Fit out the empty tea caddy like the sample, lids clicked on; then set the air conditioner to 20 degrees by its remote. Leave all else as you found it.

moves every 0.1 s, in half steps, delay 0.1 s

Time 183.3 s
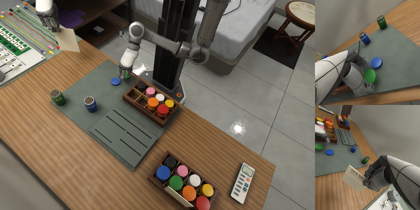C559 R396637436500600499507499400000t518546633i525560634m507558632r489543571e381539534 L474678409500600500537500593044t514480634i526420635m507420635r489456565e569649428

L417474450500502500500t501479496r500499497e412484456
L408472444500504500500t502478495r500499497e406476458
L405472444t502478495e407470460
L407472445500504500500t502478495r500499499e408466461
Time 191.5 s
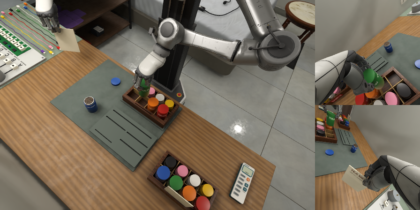C559 R396637436500600500507500400000t518546633i525560634m507558632r489543571e381539534 L502644368500600500566500575042t514480634i527422635m506421635r489454560e603583359

L504498502t505458486
Lt505458486
Lt505458486
Lt505458486
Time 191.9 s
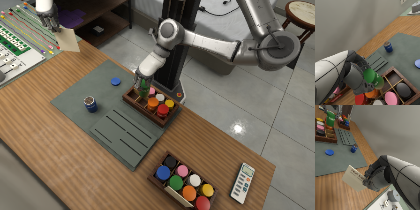C559 R396637436500600500507500400000t518546633i525560634m507558632r489543571e381539535 L502644368500600500566500575042t514480634i527422635m506421635r489454560e604583359

L499502503497500499500t505458486
L499510503494500502500t505458486
L499524503t505458486
L501538502t505458486
L501546502t505458486
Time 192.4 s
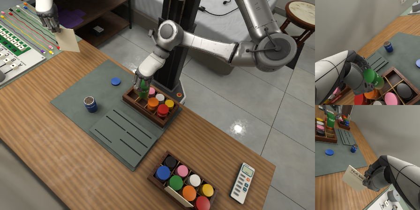C559 R396637436500600500507500400000t518546633i525560634m507558632r489543571e381539535 L502647368499600498566502575042t514480634i527422635m506421635r489454560e603587361

L503546501t505458486m500521492
L503546501t505458486
L501546502t505458486e497524509
L502546503t505458486e496522508
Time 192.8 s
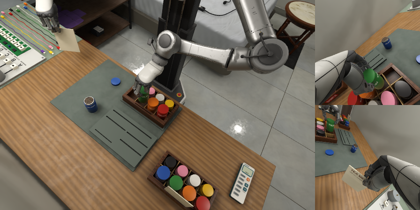C559 R396637436500600500507500400000t518546633i525560634m507558632r489543571e381539535 L502657368500600498566502575042t514480634i527422635m507421635r489454560e603593363

L503544501t505458486
L503536501t505458486m499521492
L503526501t505458486
L501512502t505458486
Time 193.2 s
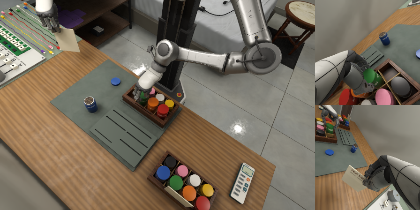C559 R396637436500600500507500400000t518546633i525560634m507558632r489543571e381539535 L502666368499600498566502575042t514480634i527422635m506421635r489454560e603597365

Lt505458486
Lt505458486
Lt505458486
Lt505458486
Lt505458486
L501500502t505458486
Lt505458486
L500500500t505458486
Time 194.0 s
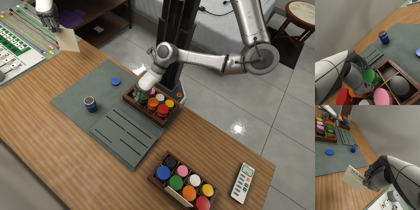C559 R396637436500600500507500400000t518546633i525560634m507558632r489543571e381539535 L501667368499600498566502575042t514480634i527422635m506422635r489454560e603598365

Lt505458486
Lt505458486
Lt505458486
Lt502476495i498511498m500512497
L501498502t500498500i500501500m500501500
Lt500501500i500499500m500499500
hold
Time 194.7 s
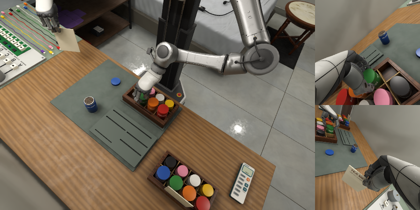C559 R396637436500600500507500400000t518546633i525560634m507558632r489543571e381539534 L501667368499600498566502575045t513482634i527422635m506421635r489454560e602598365

Lt500500499i500499500m500499500
Li500499500
Lt500503500i500496500m500496500
Lt499506500i499491500m501491500r500502505
L501492502t499508500i499489500m501488500
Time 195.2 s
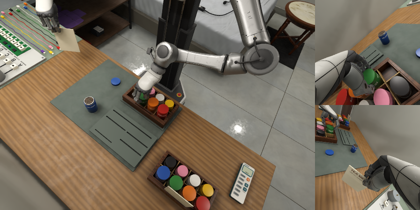C559 R396637436500600500507500400000t518546633i525560634m507558632r489543571e381539535 L501667368499600498566502575053t513485634i527416635m506415635r489454561e602598365

L499478503t499508500i499489500m501489500r500501506
L492470510t499506500i499493500m500493500r500501506
L475482524500498500500m500497500r500501506
L456498542i500499500e440532498
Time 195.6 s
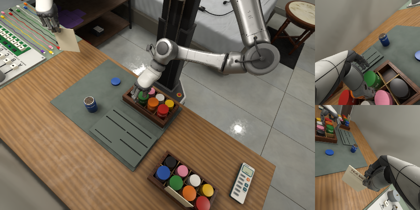C559 R396637436500600500507500400000t518546633i525560634m507558632r489543571e381539535 L499663370499600498566502575072t511493634i525405635m507405635r489456569e600598365

L436512559502496499500e416550505
L423516568502494499500e400560513
L419516573e395562524
L420516574500496500500e394558529
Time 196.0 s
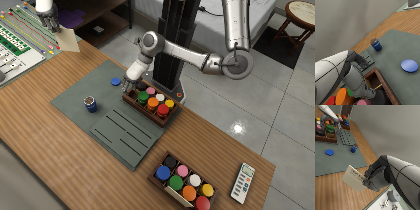C559 R395637436500600500507500400000t518546633i525560634m507558632r489543571e381539534 L484666383500600499563501578073t511494634i526405635m507405635r489457571e581610367

L422518573500494500500e396554535
L425516571500494500500e401546539
L431514565501496502500e411536540
L444516553501496502500
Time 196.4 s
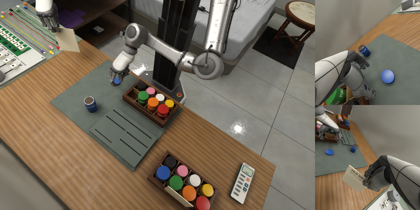C559 R395637436500600499507499400000t518546633i525560634m507558632r489543571e381539535 L467670398500600499560501580073t511494634i526405635m507405635r489457571e561619375

L468524532
L487524514
L499516503
L503504501
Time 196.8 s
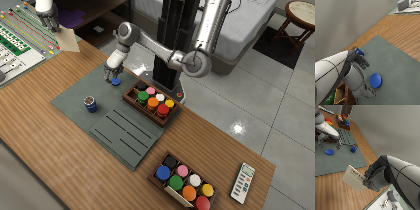C559 R396637436500600500507500400000t518546633i525560634m507558632r489543571e381539534 L463675402500600499559500581073t511494634i526405635m507405635r489457571e556623380

hold
hold
L503516501502500499500t501496500i500503500m500502500
L503532501t501494500i500505500m500505500
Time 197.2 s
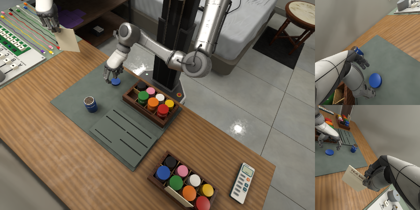C559 R395637436500600499507499400000t518546633i525560634m507558632r489543571e381539534 L463676402500600500559500581072t511493634i526406635m507405635r489457571e556623380

L503540501t501494500i500505500e499506506
L503536501t501495500i500505500m500505500
L503530501t501495500i500505500m500505500
L503524501i500505500m500505500
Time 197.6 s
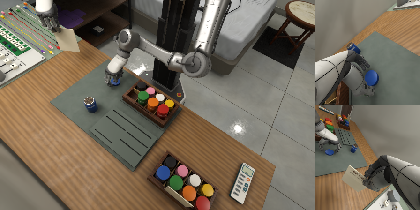C559 R395637436500600500507500400000t518546633i525560634m507558632r489543571e381539535 L463684402500600500559499581058t513486634i526412635m507411635r489457571e556625381

L503514501t501496500i500505500m500505500
Lt501496500i500505500m500505500
Li500505500m500505500
Lt501497500i500505500m500505500
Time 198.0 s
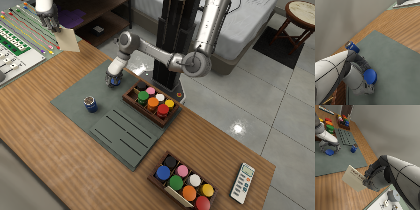C559 R396637436500600499507499400000t518546633i525560634m507558632r489543571e381539535 L462685402500600500559500581049t513482634i526418635m507415635r489457571e556626382

Lt500501500i499500500m500505500
Lm500505500
Lm500505500
Lm500505500
L504498502i501500500m500506500
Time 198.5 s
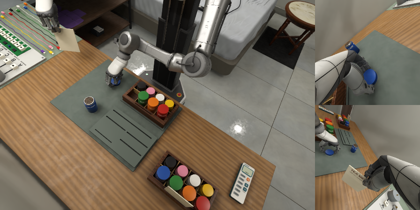C559 R396637436500600500507500400000t518546633i525560634m507558632r489543571e381539534 L462685402500600500559500581049t513483634i525418635m507419636r489457571e556626382

L503482501t500496500i501502500m500503499
L499464496t501487499i500506499m500505498r500500498
L490456478t502478497i499510499m500508497r500500497
L481458458t502478496i499509498m500510497r500500497e485468471
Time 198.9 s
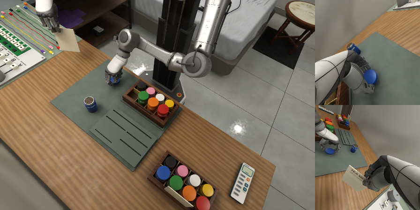C559 R396637436500600499507499400000t518546633i525560634m507558632r489543571e381539534 L461680401500600500559500581045t513481634i526420635m507420635r489457569e556624380

L471456437t502478496i499511498m500512497r500500497e479458463
L462448424t501478496i499512498r500500497e477454460
L459446419t501478496r500500497e477454463
L459444416t501478495r500499497e476452465
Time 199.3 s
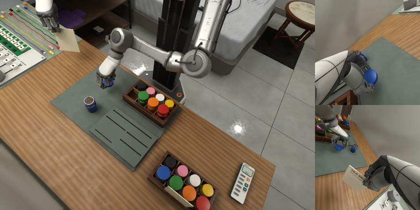C559 R395637436500600500507500400000t518546633i525560634m507558632r489543571e381539534 L454670386501600501559499581044t513481634i526421635m507421635r489456565e552615373

L459444416t501477495i498510498r500499497e476450468
L459444419t501477495r500499497e475452471
L460448421t501477495e475454474
L465452425t501477495r500499498e475458478
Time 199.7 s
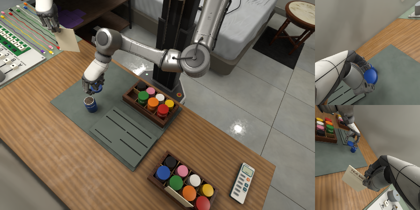C559 R396637436500600500507500400000t518546633i525560634m507558632r489543571e381539535 L445660369501600501559499581044t513480634i525421635m507421635r489455562e547605366

L474468440t501477495e479470488
L483490461t501477495r500498499e485484496
L492518481t501477495
L498536494t501477495
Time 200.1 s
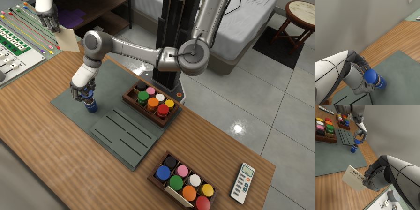C559 R395637436500600500507500400000t518546633i525560634m507558632r489543571e381539535 L440657359501600501559499581044t513480634i525421635m507421635r489453560e544601365

L502528499t501477495
L503510501t501477495
Lt501477495
Lt501477495
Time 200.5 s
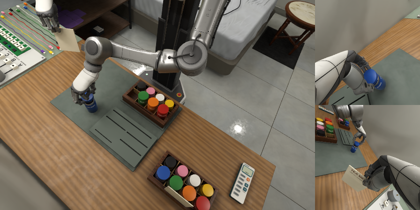C559 R395637436500600500507500400000t518546633i525560634m507558632r489543571e381539535 L440661359500600500559499581044t513480634i525421635m507421635r489453560e544603366

L504500499t501477495
L505508497502500506500t501477495
L507514495503502508500t501477495
L507518495503500505500t501477495
L504518499502500503500t501477495
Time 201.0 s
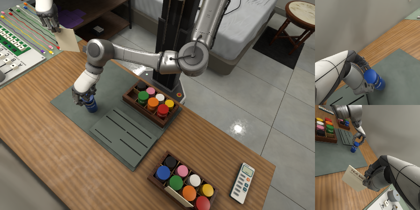C559 R395637436500600500507500400000t518546633i525560634m507558632r489543571e381539535 L440663358497600502560500580044t513480634i525421635m507421635r489453560e546605367

L503516501t501477495
L501514502t501477495
Lt501477495
Lt500477495i499511498
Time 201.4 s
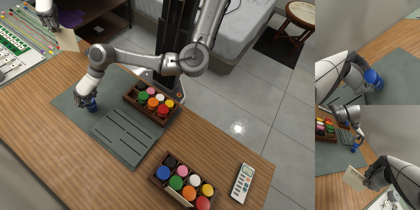C559 R395637436500600499507499400000t518546633i525560634m507558632r489543571e381539535 L440667358496600502560500580044t513480634i525421635m507421635r489453560e546607368

Lt500477495
Lt500477495
Lt501473493i499513497m499513496
L504500502t503461487i498519495m499519493
L504502502502498499500t503459486i498520495m499520493
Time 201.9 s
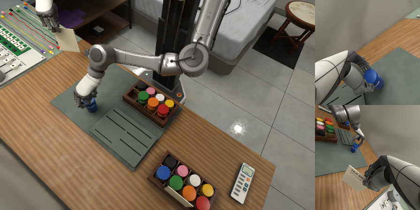C559 R395637436500600500507500400000t518546633i525560634m507558632r489543571e381539535 L440667358496600502560500580043t514480634i526421635m506421635r489453560e546607368

L503508501t503458485i497522494m500522492
L503514501t503459485
L504522499t503459485
L506530501t503458486
